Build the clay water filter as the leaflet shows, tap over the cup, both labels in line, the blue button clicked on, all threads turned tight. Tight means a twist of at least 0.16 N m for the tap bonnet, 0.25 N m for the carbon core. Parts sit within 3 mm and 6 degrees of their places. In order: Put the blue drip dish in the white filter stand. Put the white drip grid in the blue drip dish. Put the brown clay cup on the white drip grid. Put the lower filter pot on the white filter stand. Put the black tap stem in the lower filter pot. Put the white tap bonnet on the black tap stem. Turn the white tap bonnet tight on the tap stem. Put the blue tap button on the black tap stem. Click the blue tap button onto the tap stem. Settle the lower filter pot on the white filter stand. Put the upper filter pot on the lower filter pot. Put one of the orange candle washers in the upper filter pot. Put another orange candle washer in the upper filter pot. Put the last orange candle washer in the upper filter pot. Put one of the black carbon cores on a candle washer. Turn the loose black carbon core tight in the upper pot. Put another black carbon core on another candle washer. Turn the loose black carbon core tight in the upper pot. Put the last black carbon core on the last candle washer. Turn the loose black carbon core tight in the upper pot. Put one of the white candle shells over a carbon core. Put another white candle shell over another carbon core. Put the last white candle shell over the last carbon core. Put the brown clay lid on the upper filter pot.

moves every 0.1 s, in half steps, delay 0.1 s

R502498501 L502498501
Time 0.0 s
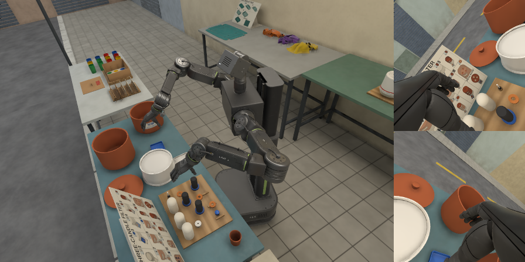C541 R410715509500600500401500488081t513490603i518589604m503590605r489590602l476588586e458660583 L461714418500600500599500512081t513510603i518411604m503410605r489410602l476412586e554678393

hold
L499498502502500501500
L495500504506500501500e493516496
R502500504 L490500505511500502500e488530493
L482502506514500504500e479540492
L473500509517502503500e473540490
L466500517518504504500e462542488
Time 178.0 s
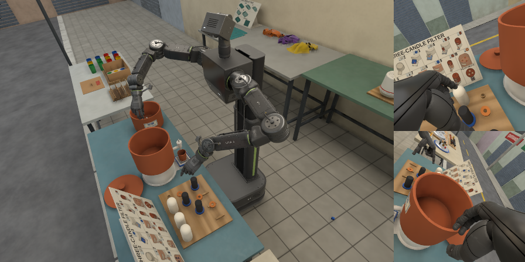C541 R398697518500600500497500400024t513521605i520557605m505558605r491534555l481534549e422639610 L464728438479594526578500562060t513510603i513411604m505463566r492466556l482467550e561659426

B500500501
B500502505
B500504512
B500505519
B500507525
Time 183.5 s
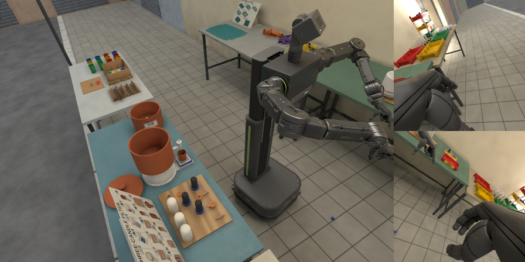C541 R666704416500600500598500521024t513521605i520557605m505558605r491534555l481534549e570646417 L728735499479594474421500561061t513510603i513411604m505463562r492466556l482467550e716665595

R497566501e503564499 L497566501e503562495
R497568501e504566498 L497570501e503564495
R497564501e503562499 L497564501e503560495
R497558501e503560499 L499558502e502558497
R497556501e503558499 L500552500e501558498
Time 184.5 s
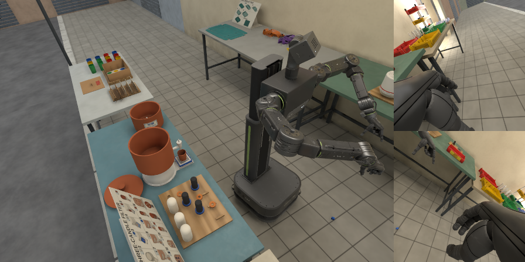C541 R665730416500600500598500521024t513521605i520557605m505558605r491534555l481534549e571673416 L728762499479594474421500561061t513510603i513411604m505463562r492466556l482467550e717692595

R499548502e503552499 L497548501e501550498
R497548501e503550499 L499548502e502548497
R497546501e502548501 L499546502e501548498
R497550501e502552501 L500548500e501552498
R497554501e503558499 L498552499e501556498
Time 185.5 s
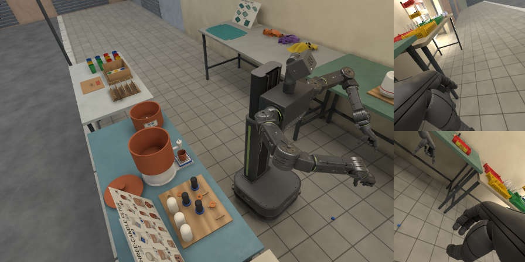C541 R665751416500600500598500521024t513521605i520557605m505558605r491534555l481534549e571692416 L728782499479594474421500561061t513510603i513411604m505463562r492466556l482467550e717712595

R497546501e503548499 L499546502e501548498
R497546501e502548501 L499544502e501548498
R497552501e502552501 L499550502e501552498
R497554501e503556499 L498552499e501556498
R499552502e503556499 L498552499e501556498
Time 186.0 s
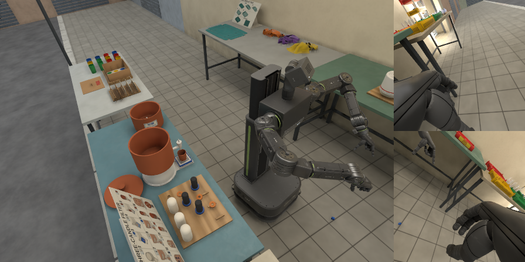C541 R665763416500600500598500521024t513521605i520557605m505558605r491534555l481534549e571705416 L728794499479594474421500561061t513510603i513411604m505463562r492466556l482467550e717724595

R499548502e503552499 L497548501e501552498
R497548501e503550499 L497548501e501550498
R497546501e502550501 L497546501e501548498
R497550501e502554501 L499550502e501552498
R497554501e502556501 L500552500e501556498
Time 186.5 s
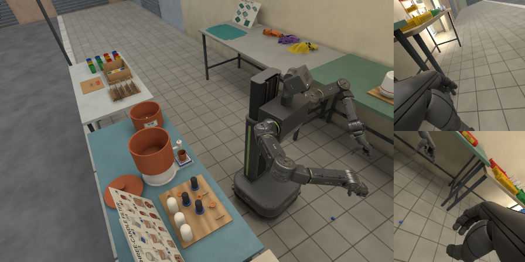C541 R665772416500600500598500521024t513521605i520557605m505558605r491534555l481534549e571713416 L728803499479594474421500561061t513510603i513411604m505463562r492466556l482467550e717733595

R497556501e503560499 L499556502e501558498
R499556502e503558499 L497558501e501558498
R499552502e503556499 L497554501e501556498
R499552502e503554499 L497552501e501554498
R497550501e503552499 L500548500e501552498
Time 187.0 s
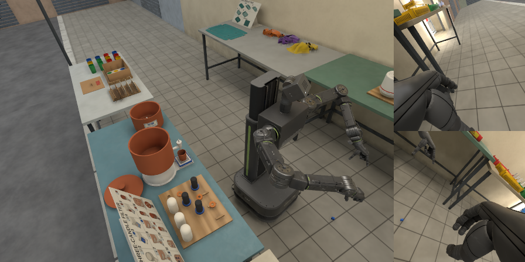C541 R665784416500600500598500521024t513521605i520557605m505558605r491534555l481534549e571725416 L728815499479594474421500561061t513510603i513411604m505463562r492466556l482467550e717744595

R497548501e502552501 L499548502e501550498
R498544499e502550501 L500542500e500552500
R498538499e502546501 L498536499e499548502
R498528499e502538501 L497528501e499538502
R499520502e500526500 L497520501e500526500
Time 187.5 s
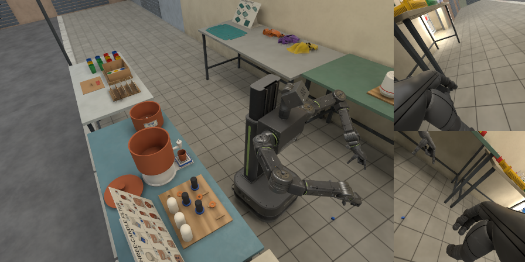C541 R665794416500600500598500521024t513521605i520557605m505558605r491534555l481534549e571736416 L728825499479594473421500561061t513510603i513411604m505463562r492466556l482467550e716755595

hold
hold
hold
L500500500
R497502501 L500502500
R497508501e503510499 L500508500e501508498
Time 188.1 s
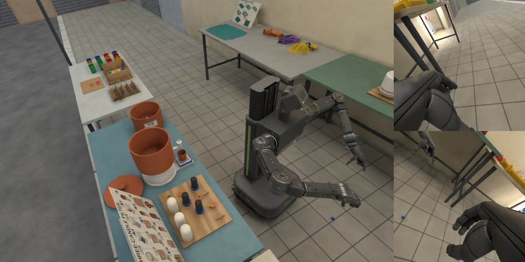C541 R665796416500600500598500521024t513521605i520557605m505558605r491534555l481534549e571739417 L728828499479594474421500561061t513510603i513411604m505463562r492466556l482467550e716758595

R497516501e503518499 L497516501e501518498
R497526501e503528499 L497524501e501528498
R500532500e503536499 L499532502e500536500
R500540500e503544499 L500542500e501544498
R500550500e503550499 L500550500e502548497
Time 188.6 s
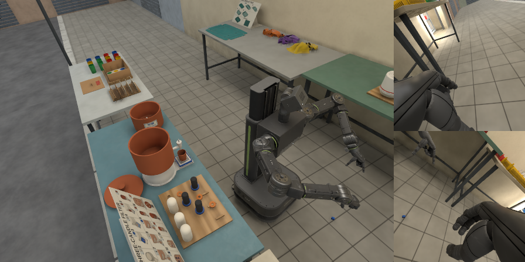C541 R665800416500600500598500521024t513521605i520557605m505558605r491534555l481534549e570742416 L728831499479594474421500561061t513510603i513411604m505463562r492466556l482467550e716762595

R497558501e503556499 L498558499e503552495
R497562501e501558498 L499560502e502554497
R497556501e501556498 L499556502e502554497
R499552502e503552499 L499552502e501550498
R499546502e502548501 L498544499e501548498
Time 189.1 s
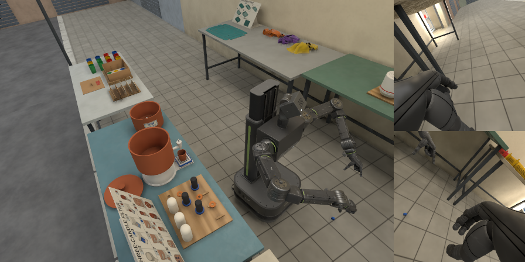C541 R665812416500600500598500521024t513521605i520557605m505558605r491534555l481534549e571753416 L728843499479594474421500561061t513510603i513411604m505463562r492466556l482467550e717773595

R499550502e502552501 L498550499e501552498
R497552501e502556501 L498550499e501556498
R498558499e501560498 L499558502e501558498
R498552499e500554500 L499552502e500554500
R498552499e503554499 L499552502e501552498
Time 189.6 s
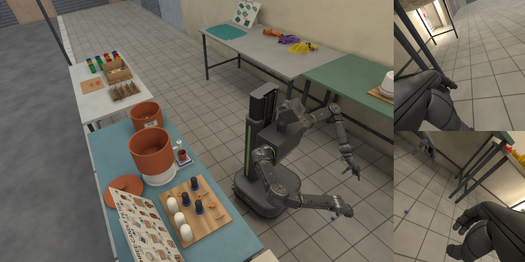C541 R665823416500600500598500521024t513521605i520557605m505558605r491534555l481534549e571764416 L728854499479594474421500561061t513510603i513411604m505463562r492466556l482467550e717784595

R499550502e502552501 L498548499e501552498
R499554502e502556501 L498552499e501556498
R499556502e502558501 L498556499e501558498
R497558501e500560500 L499558502e501560498
R497554501e500560500 L499556502e500558500
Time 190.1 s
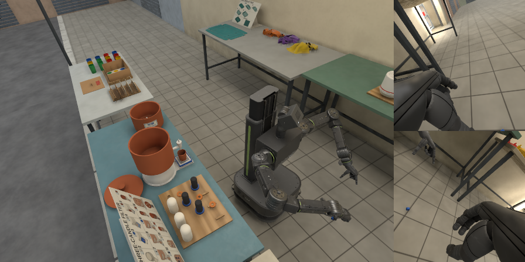C541 R665834416500600500598500521024t513521605i520557605m505558605r491534555l481534549e571776416 L728866499479594474421500561061t513510603i513411604m505463562r492466556l482467550e717795595

R498554499e500560500 L500554500e500558500
R500556500e503560499 L500556500e501560498
R500558500e503560499 L500558500e501560498
R499556502e503558499 L499556502e500558500
R499554502e500556500 L497556501e501556498
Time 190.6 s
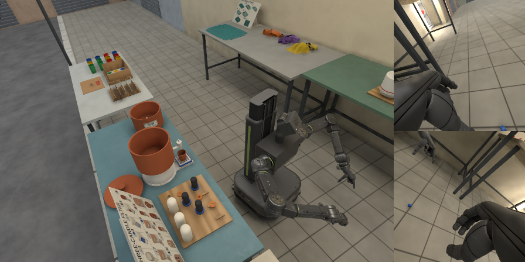C541 R665847416500600500598500521024t513521605i520557605m505558605r491534555l481534549e571788416 L728878499479594474421500561061t513510603i513411604m505463562r492466556l482467550e717807595

R499556502e500556500 L498554499e501556498
R498556499e503558499 L498554499e501556498
R498552499e500556500 L500550500e500554500
R498550499e500554500 L499550502e500554500
R499552502e502556501 L499554502e500554500
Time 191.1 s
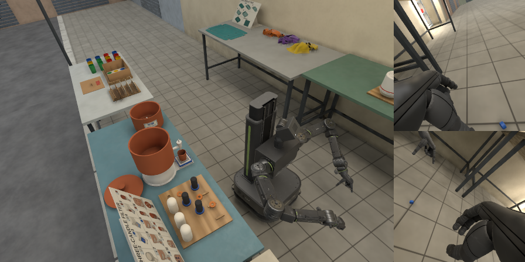C541 R665858416500600500598500521024t513521605i520557605m505558605r491534555l481534549e571800416 L728890499479594474421500561061t513510603i513411604m505463562r492466556l482467550e717819595

R499556502e503558499 L500556500e501558498
R499556502e503558499 L500556500e501558498
R500554500e502556501 L500554500e501556498
R500554500e500558500 L500554500e501556498
R500556500e500558500 L500556500e501558498
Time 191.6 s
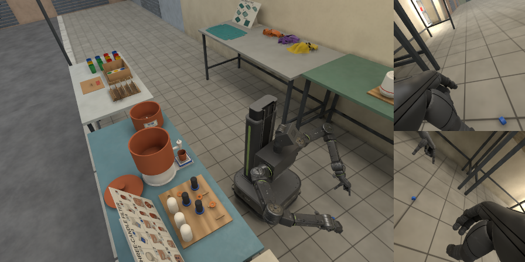C541 R665870416500600500598500521024t513521605i520557605m505558605r491534555l481534549e571811416 L728901499479594474421500561061t513510603i513411604m505463562r492466556l482467550e717831595

R497556501e500558500 L497556501e500558500
R497552501e500556500 L498550499e499556502
R499544502e500552500 L500542500e498554503
R500534500e500542500 L500534500e498544503
R500524500e502530501 L500524500e499532502
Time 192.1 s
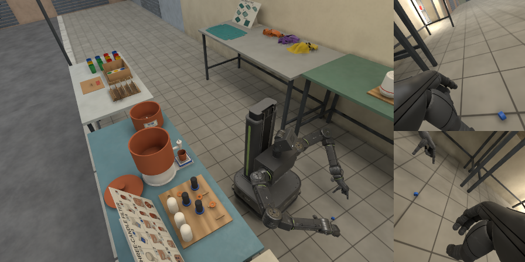C541 R665881416500600500598500521024t513521605i520557605m505558605r491534555l481534549e571823416 L728913499479594474421500561061t513510603i513411604m505463562r492466556l482467550e717842595

R500514500e500520500 L499514502
Re500510500
hold
hold
L492532479489498507500t500498501i500502501
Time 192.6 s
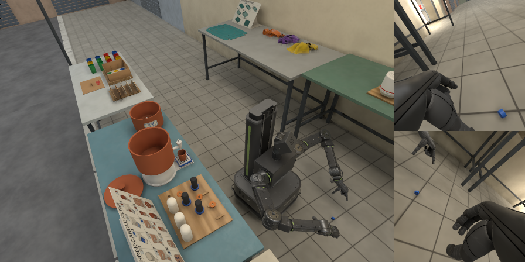C541 R665884416500600500598500521024t513521605i520557605m505558605r491534555l481534549e571827416 L728916499479594474421500561061t513510603i513411604m505463562r492466556l482467550e716847595

L482562458476496516500t500493501i500507501
L474590439466496524500t500489501i500511501
L470600434464496527500t500488501i500511501
L467604432464496527500i500512500
L466606434464496527500t500495499i500513500
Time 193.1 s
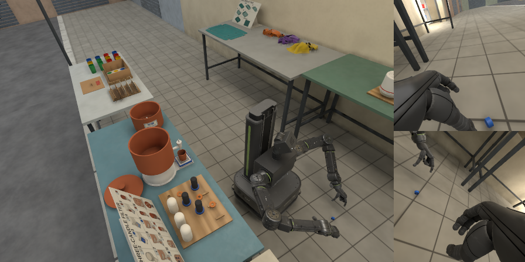C541 R665885416500600500598500521024t513521605i520557605m505558605r491534555l481534549e571827416 L725928490470586459419501559046t513501605i513421605m505463562r492466556l482467550e719854588

L472600447470496521500t500496498i500511500
L480594464478496517500t500492499i500505500e464610475
L488574481487496509500t500501500e467584484
L495556492t500495500i500508499m500500499r500500499l500500499e473558490
L498532499t500499500i500501500m501500500r500500499l501500500e484532495
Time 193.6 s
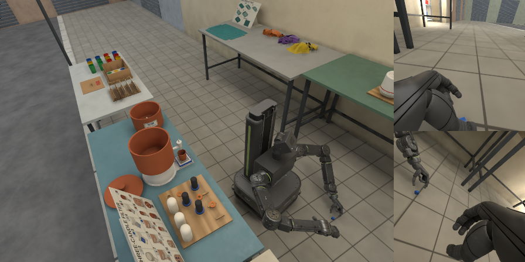C541 R665885416500600500598500521024t513521605i520557605m505558605r491534555l481534549e571827416 L719947479459571443418500558030t513492604i513434605m505464562r492466556l482467550e715875580

Lt500496500r499500500
Lt500495500m500500501r500500501
Lt500492499i500507499m500500499r500500499
Lt500498500i500499500m499500500r501500500
Lt500499500
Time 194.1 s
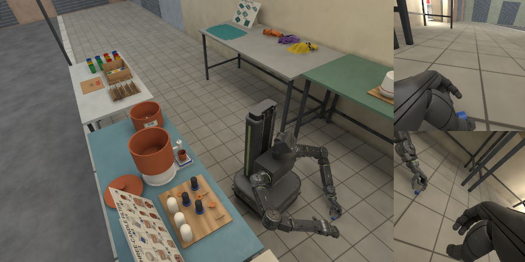C541 R665885416500600500598500521024t513521605i520557605m505558605r491534555l481534549e571827416 L719952479460571442418500557024t513487604i513437605m505464562r492466555l482467550e713879579

Lm500500501r500500501
Li500499500
L503498499
hold
hold
hold
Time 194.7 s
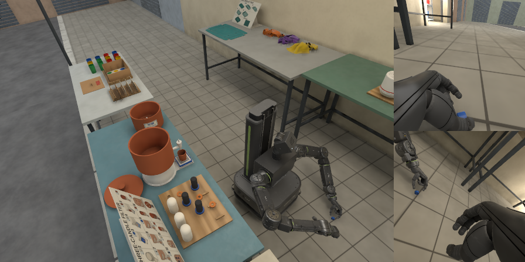C541 R665885416500600500598500521024t513521605i520557605m505558605r491534555l481534549e571827416 L719951479460571442418500557024t513486604i513436605m505464563r492466556l483467550e713879579

L499514502
L499528502500502500500
L499536502
L500532500
L500524500
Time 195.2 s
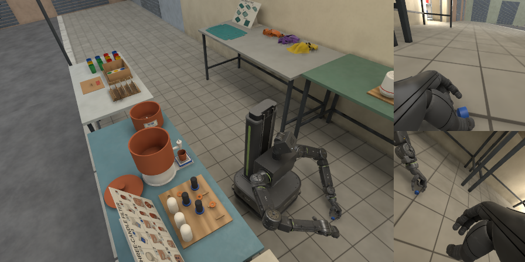C541 R665885416500600500598500521024t513521605i520557605m505558605r491534555l481534549e571827416 L719956479459571442418500558024t513486604i513436605m505464563r492466556l483467550e711882579

L497520501
L500514500
L499512502
hold
L500504500
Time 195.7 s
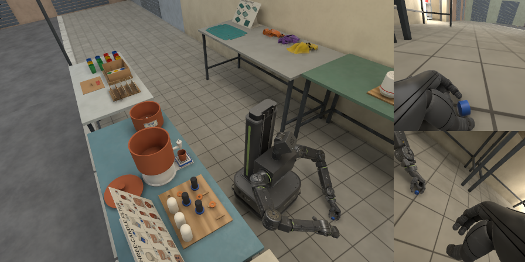C541 R665885416500600500598500521024t513521605i520557605m505558605r491534555l481534549e571827416 L719960479459571442418500558024t513486604i513436605m505464563r492466556l483467550e709886578

hold
L500500500
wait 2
Lt500494500i500505500
Lt500489500i500511500
Lt500496500i500505500
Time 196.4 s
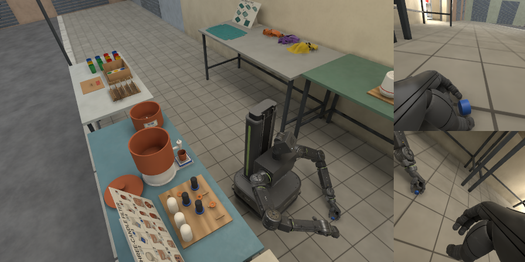C541 R665885416500600500598500521024t513521605i520557605m505558605r491534555l481534549e571827416 L719960479459571442418500558020t513483604i513438605m505464563r492466556l483467550e708887578

Lt500494499i500505499m500500499r500500499l500500499
Lt500499500i500502500m500500499r500500499l499500500
Lt500497500i500504500m500499500r499500500
Lt500501500i500499500
Lt500496499i500504499m500500499r500500499l501500499
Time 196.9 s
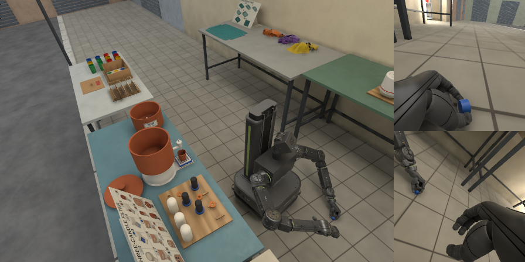C541 R665885416500600500598500521024t513521605i520557605m505558605r491534555l481534549e571827416 L719960479459571442418500558011t513478605i513444605m505463562r491466555l482467550e708887578

Li500503499m500500497r501500497l501500498
Li500504499
Lm500500497l500500498
Lm500500498r500499498
Ll500499499
Lm500500499l500499499
hold
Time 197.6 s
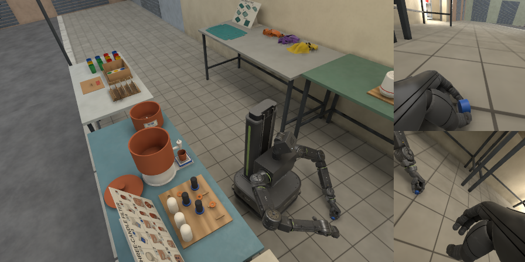C541 R665885416500600500598500521024t513521605i520557605m505558605r491534555l481534549e571827416 L719960479459571442418500558011t513477604i513445605m505463558r492465551l482466547e708887578

hold
L500480500
L500460500t500495499i501504499m500500499r500500499l500500499
L503438499502502497500
L505428503507504493500
L512426507517506485500t500494499i500505499m500500499r499499499
L521430515525506478500t501493499i501506499m500500498r499499498l500499499
